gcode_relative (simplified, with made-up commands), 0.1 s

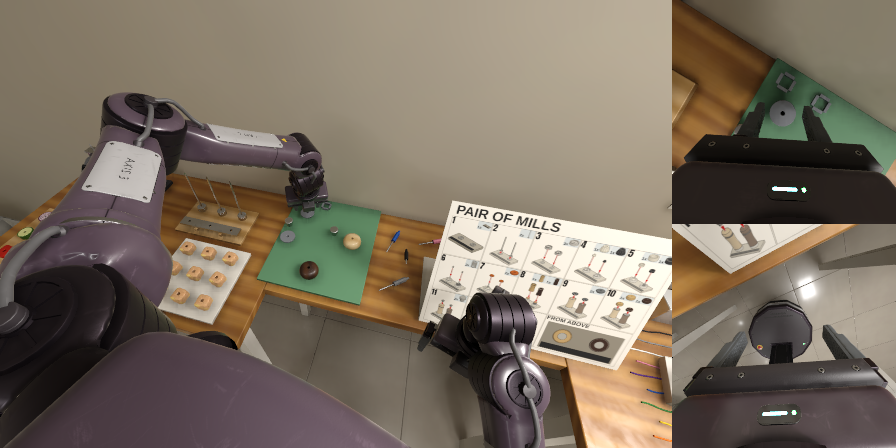R 371 -56 90, 0 0 -100, 0 -100 0, 110. L 584 455 52, 32 32 -89, 70 -71 0, 54. Base. Head 33 49. Camera 120 45 678, 54 36 -76, 55 -84 0

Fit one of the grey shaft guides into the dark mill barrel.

T2 G91 G1 X0.3 Y0.0 Z-6.2
